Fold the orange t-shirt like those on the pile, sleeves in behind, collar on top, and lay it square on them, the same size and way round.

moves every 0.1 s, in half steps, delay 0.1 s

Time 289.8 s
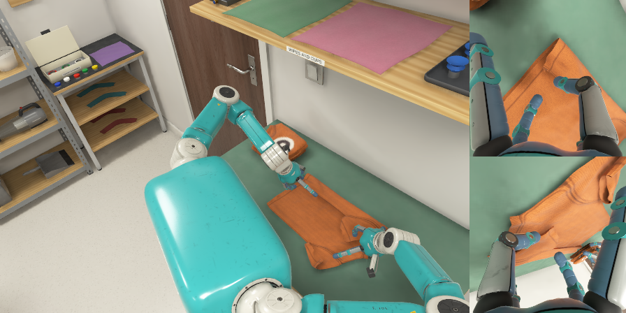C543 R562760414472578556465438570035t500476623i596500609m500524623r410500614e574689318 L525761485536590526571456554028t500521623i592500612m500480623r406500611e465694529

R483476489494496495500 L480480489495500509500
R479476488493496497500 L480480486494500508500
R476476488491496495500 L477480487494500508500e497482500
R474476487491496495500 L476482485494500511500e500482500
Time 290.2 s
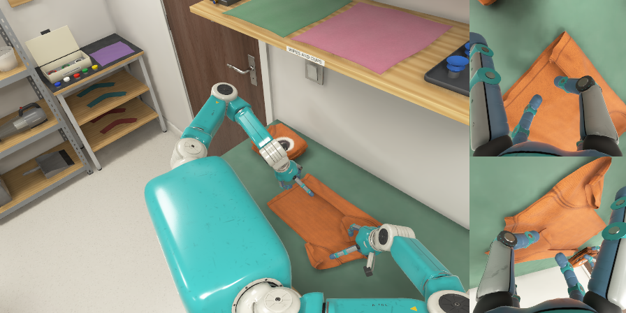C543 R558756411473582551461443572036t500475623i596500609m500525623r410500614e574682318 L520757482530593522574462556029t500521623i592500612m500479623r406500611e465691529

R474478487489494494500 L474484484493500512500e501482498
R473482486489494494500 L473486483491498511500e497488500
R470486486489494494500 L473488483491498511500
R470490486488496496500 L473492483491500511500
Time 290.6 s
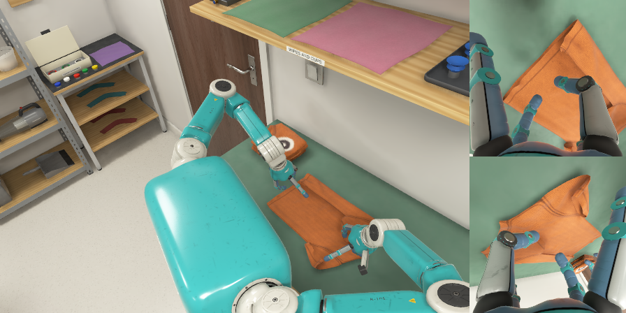C543 R552752408475587543456450575036t500475623i596500609m500525623r410500614e574676320 L515755478522596517576472558029t500521623i592500612m500479623r406500611e464688529

R469494485488496496500 L471496482493500512500
R467496486489494494500e496474520 L471500482493500512500
R466500488489494491500 L472502480491500511500
R468502489489494491500 L473504483491500511500
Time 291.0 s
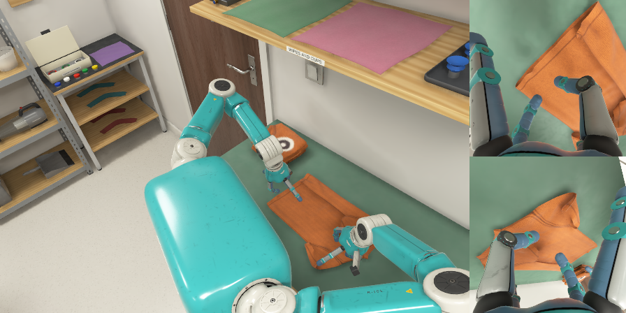C543 R546752405478591535451459577036t500475623i596500609m500525623r410500614e573670324 L509755474514598511578482560029t500521623i592500612m500479623r406500611e464688529

R469504488489496494500 L474506484491500511500
R468506489489496494500 L475508483492500509500
R471508492489496494500 L475508483494500511500
R472510493491496495500 L476510485494500511500
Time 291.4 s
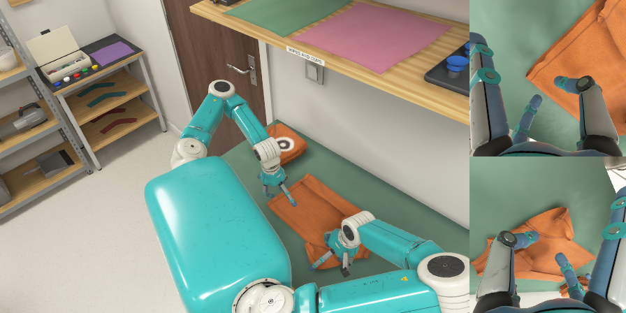C543 R539754403481594527447467578036t500475623i596500609m500525623r410500614e572668330 L503757471507600505579492560029t500521623i592500612m500479623r406500611e464690529

R475510493494496495500 L479510488494500508500
R475510493494496495500 L482510488495500506500
R478508495494496495500 L485510490495500506500
R484506497 L488508493496500505500
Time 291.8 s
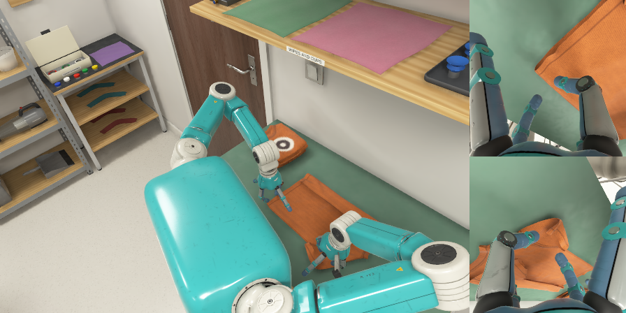C543 R535757401484596522444473578036t500475623i596500609m500525623r410500614e572668335 L499760468501600501580499561029t500521623i592500612m500479623r406500611e464692529

R491504498 L493502497
R497500497498500499500 L497498497
R498498499
R498498499500500500500
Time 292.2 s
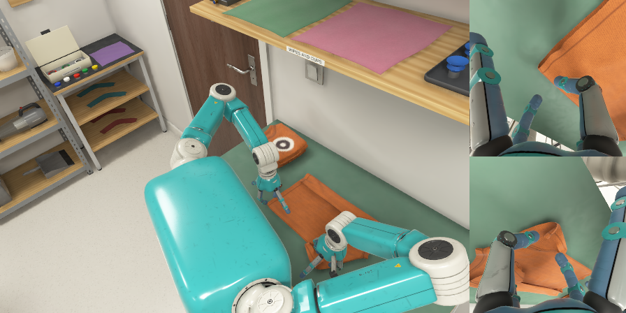C543 R534757401485597521443474578036t500475623i596500609m500525623r410500614e572668336 L499761468500600500580500561029t500521623i592500612m500479623r406500611e464693529

R497498500
R496500502 L498500499
R493504505498500499500 L498504499
R492508506 L500508500
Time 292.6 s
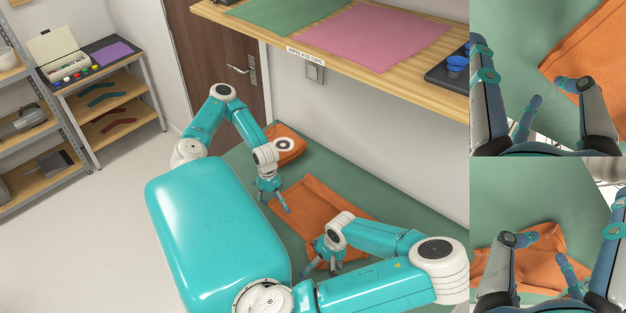C543 R533758402485597521443474578036t500475623i596500609m500525623r410500614e572668337 L499761468500600500580500561029t500521623i592500612m500479623r406500611e464693529

R489510507498500499500 L500510500
R489512507497500497500e498504524 L498512499
R491514508e497504526 L498512499
R491516508497500497500 L500512500
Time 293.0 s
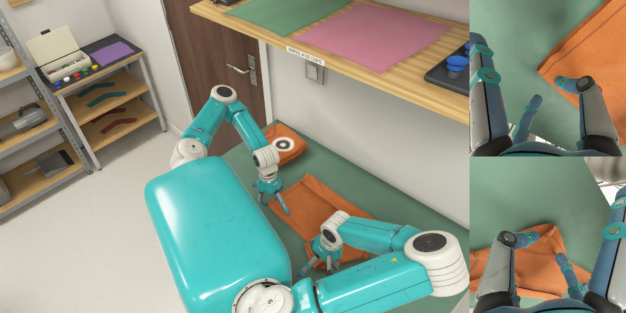C543 R531761403486597519443477578036t500475623i596500609m500525623r410500614e571670342 L499764468500600500580500561029t500521623i592500612m500479623r406500611e464695529

R492516506 L500514500
R495516503498500499500 L498514499
R496516502498500499500 L498512499
R497516500 L500510500
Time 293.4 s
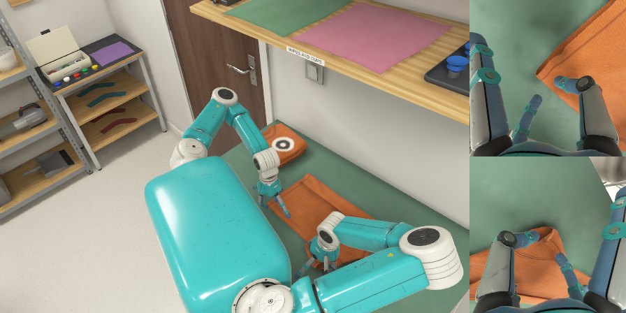C543 R530765404487598517442478579036t500475623i596500609m500525623r410500614e571672346 L499768468500600500579500561029t500521623i592500612m500479623r406500611e464698529

R497514500498500499500 L500510500499502502500
R497512500 L498508499
R498508499 L498506499500500500500
R498504499
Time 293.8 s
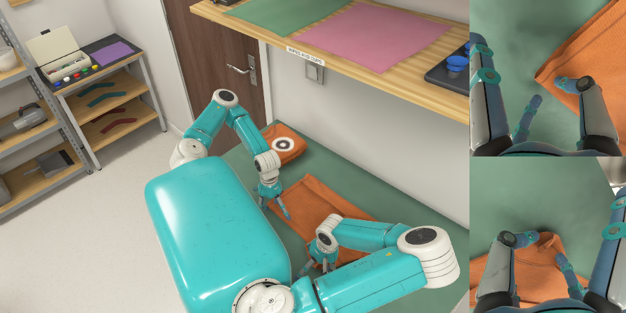C543 R530769405487598516442479579036t500475623i596500609m500525623r410500614e571675348 L499770468500600500580500560029t500521623i592500612m500479623r406500611e464699529

hold
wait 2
R500496500t500505500m500495500r494500495
Le503494500
Rm500495500 L498500499
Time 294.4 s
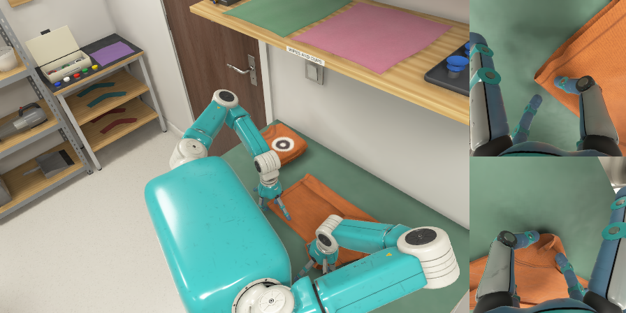C543 R530769405487598517442479579033t500477623i596500609m500523623r408500612e571675348 L499770468500600500580500560029t500521623i592500612m500479623r406500611e464699529

R500498500t500505500m500495500
Rt500504500m500495500 L500500500
Rt500504500m500495500 L500500500
Rt500505500m500494500 L498500499
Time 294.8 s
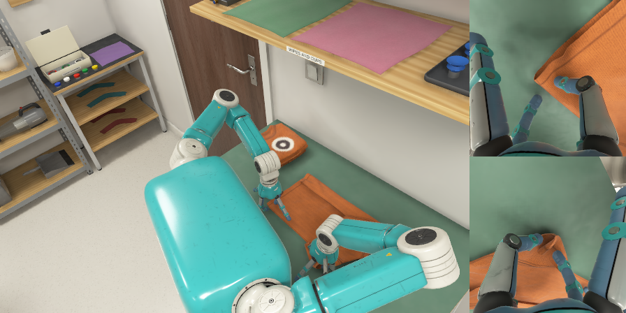C543 R530769405488598517442479579022t500483623i596500609m500518623r404500609e571675348 L499771468500600500580500560029t500521623i592500612m500479623r406500611e464699529

Rm500494500 L498500499
Rt500505500m500494500 L498500499
Rt500505500m500494499
Rt500505500m500494499
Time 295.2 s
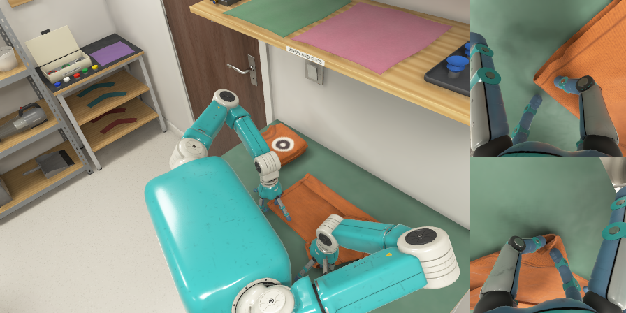C543 R530769405487598517442479579010t500488623i596500609m500512624r404500609e571675348 L499771468500600500580500560029t500521623i592500612m500479623r406500611e465699528

Rt500505500m500494500
Rt500505500m500495500
Rt500505500m500495500
Rt500506499m500493501
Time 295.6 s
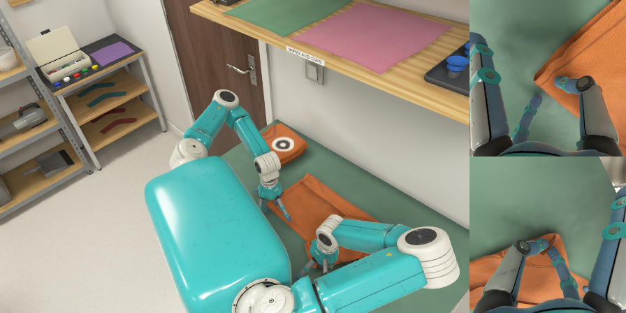C543 R530769405487598517442479579001t500492624i596500609m500507624r404500609e571675348 L499771468500600500580500560029t500521623i592500612m500479623r406500611e465699528

Rt500507499m500492501
Rt500508498m500491499
Rt500507496m500487494
Rt500516490i496500503m500473485r502500502
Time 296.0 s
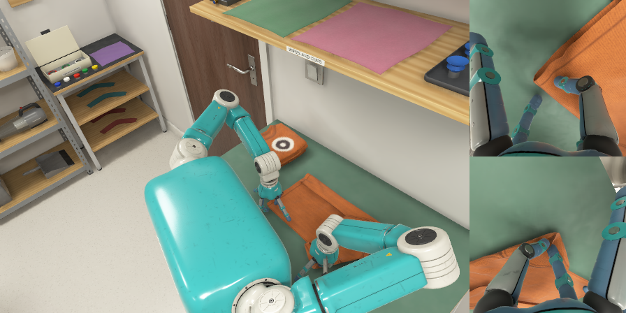C543 R530769405487598517442479579000t500494626i596500609m500507628r404500609e571675348 L499771468500600500580500560029t500521623i592500612m500479623r406500611e465699528

Rt500523483i495500504m500462474r505500504
Rt500525482i495500504m500460472r507500506
Ri495500504
Ri495500504r505500504
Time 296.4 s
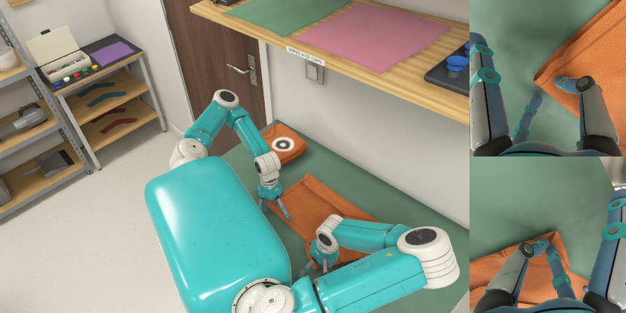C543 R530769405487598517442479579000t500493626i591500613m500504627r409500613e571675348 L499771468500600500580500560029t500521623i592500612m500479623r406500611e465699528

Ri495500504r505500504
Ri494500504
Ri494500504r503500502
Ri494500504
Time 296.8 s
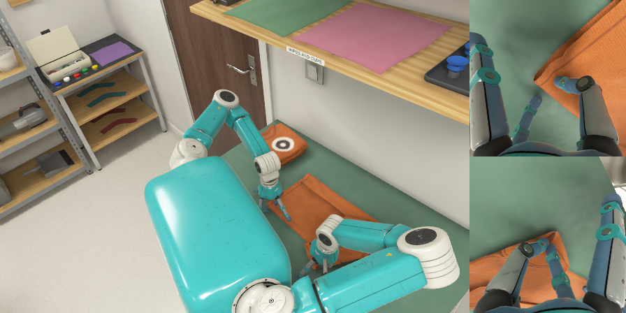C543 R530769405488598517442479579000t500493626i585500617m500504627r414500617e571675348 L499771468500600500580500560029t500521623i592500612m500479623r406500611e464699528

Ri495500503
Rr502500501
L500500500
Rr502500501 L502502501
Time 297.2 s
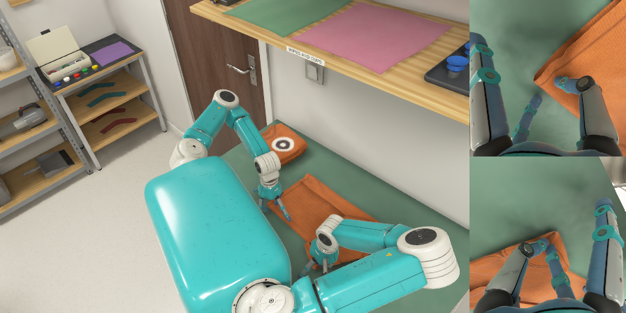C543 R530769405488598517442479579000t500493626i580500620m500504627r416500618e571675348 L499771468500600500580500560029t500521623i592500612m500479623r406500611e465699528

Ri499500501r503500502 L503504503
Rr503500502 L503504503
Ri499500500
Ri502500499r501500500 Lt500503502
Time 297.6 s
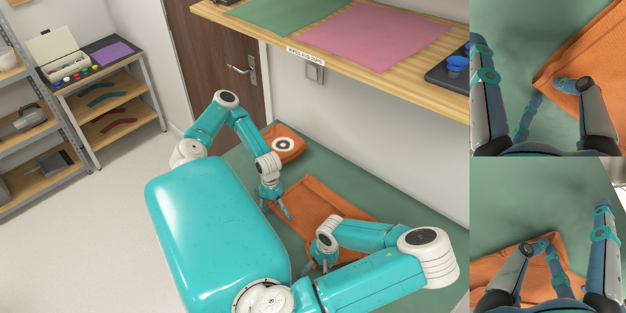C543 R530769405488598517442479579000t500493626i579500621m500504627r419500620e571675348 L500772468500600500580500560026t500518622i592500612m500479623r406500611e465700528

Rr499500499
Ri500500499r499500499
Ri502500499r502500501 Lt500504503
Lt500505503
Ri499500500 L498502499500500500500t500506503
Ri501500500r502500501 L498504499
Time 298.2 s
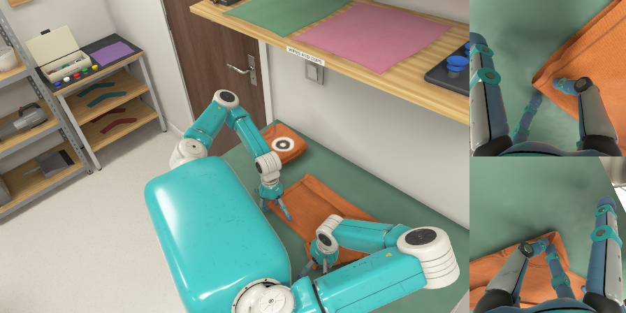C543 R530769405488598517442479579000t500493626i583500619m500504627r421500621e571675348 L500772468500600500580500560026t500518623i592500612m500479623r406500611e465699528

Lt500507502
Ri499500500 Li502500498
Ri499500500r501500500 Lt500500502i504500496m500504500r498500498
Lt500497501m500506500
Ri497500501r501500500 Lt500496501
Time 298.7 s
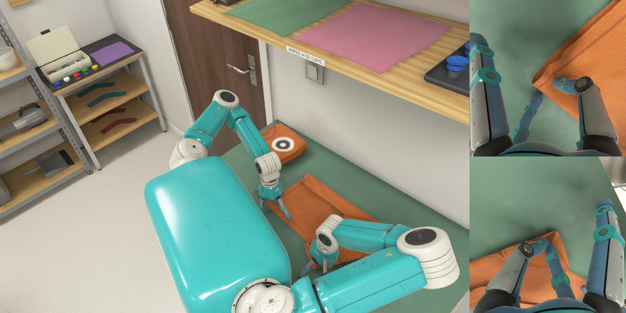C543 R530769405488598517442479579000t500493626i581500620m500504627r423500621e571675348 L500772468501600501580499560022t500517623i592500612m500481624r406500611e465699528

Ri496500502r502500501 L497502500t500495500i504500496m500506499
Ri496500502 Lt500496500m500506499
Ri496500502 Lt500496501m500506500
L498502499t500496500
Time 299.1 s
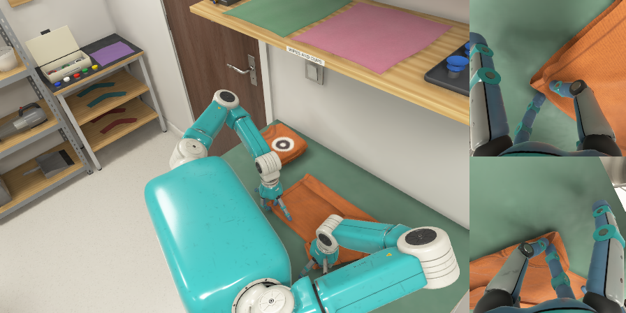C543 R530769405487598517442479579000t500493626i577500621m500504627r424500622e571675348 L500772468500600500580499560010t500511623i592500612m500488623r407500611e464699528

Lt500496501m500505500
L497504500t500496501m500506500
Lt500496501m500506500
Lt500496501m500506500
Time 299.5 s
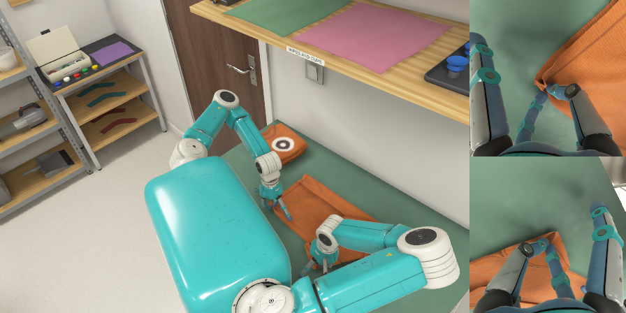C543 R530769405488598517442479579000t500493626i575500622m500504627r425500622e571675348 L500772468501600500580499560000t500506623i592500612m500492624r407500611e464699528

L496504499t500501500m500508501
R500498500 L496504499t500495497m500510496
Lt500486491i502500499m500521486r499500499
L499504502t500477485i499500501m500528475r502500502
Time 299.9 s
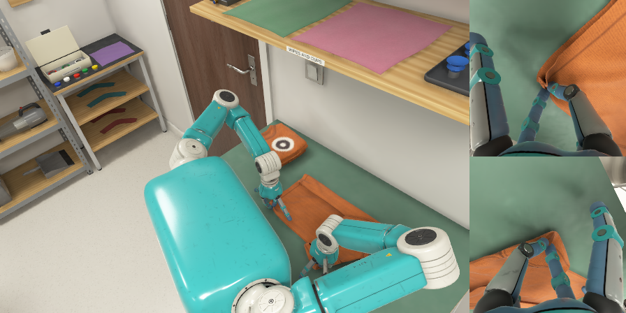C543 R530769405488598517442479579000t500493626i575500622m500504627r425500622e571675348 L500771468500600500580499560000t500507624i593500612m500495625r407500611e464699528

Lt500475484i496500503m500531473r504500504
Lt500477484i494500504r505500504
Li494500504m500532474r505500504
Li494500504
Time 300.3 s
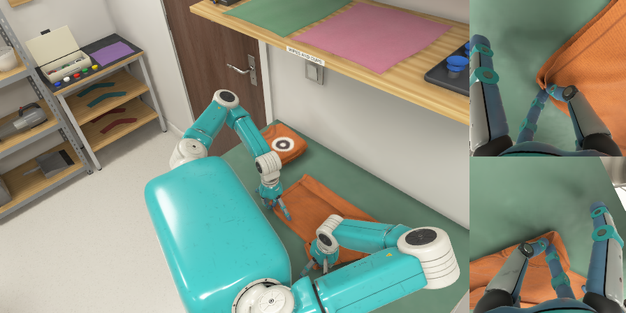C543 R530769405488598517442479579000t500493626i575500622m500504627r425500622e571675348 L500771468500600500580500560000t500505624i587500615m500493625r412500616e464699528

Li494500504r503500502
Li494500503
Li495500503
L497504500i496500502r501500501
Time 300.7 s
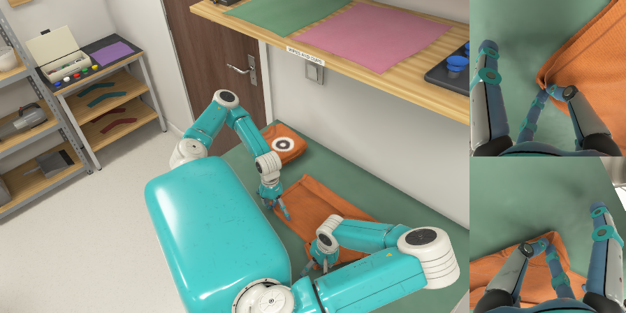C543 R530769405488598517442479579000t500493626i575500622m500504627r425500622e571675348 L500771468500600500580500560000t500505624i581500619m500493625r415500618e464699528

Li495500502r501500501
Li497500502
Li497500501r501500500
Li498500501
L497502500i499500500r499500499
Li499500500r503500501
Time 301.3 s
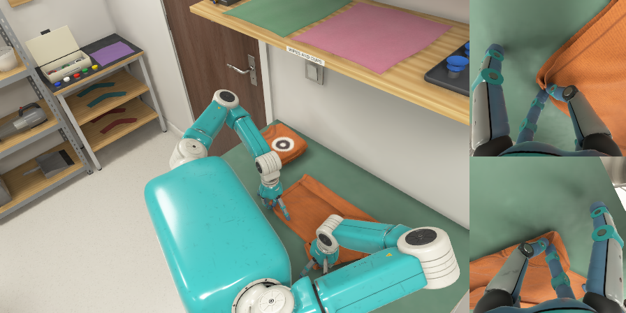C543 R530769405488598517442479579000t500493626i575500622m500504627r425500622e571675348 L500771468500600500580500560000t500505624i576500622m500493625r417500618e464699528

Lr505500503
hold
L497504500r505500502
Lr502500501
